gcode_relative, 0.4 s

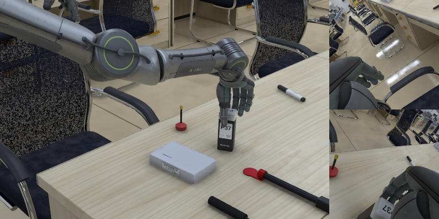R 833 -415 108, 0 0 -100, 88 47 0, 49, tips 18 22 148, 25 89 150, 5 89 149, -15 90 145, -33 92 130. L 729 265 266, 0 0 -100, -100 0 0, 114, tips 18 13 147, 25 -124 148, 5 -124 149, -15 -125 145, -33 -123 122. Camera -167 -1217 745, 62 66 -44, 73 -69 0

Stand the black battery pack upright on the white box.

T1 G91 G1 X-0.6 Y-0.9 Z-0.3 A0.0 B0.0 C0.0 S37.3
T1 M100 (thumb) -0.2 7.8 -0.1
T1 M100 (index) -0.3 -7.0 0.5
T1 M100 (middle) 0.0 -7.0 -0.5
T1 M100 (ring) 0.0 -7.0 0.0
T1 M100 (little) 0.0 -7.5 -0.3
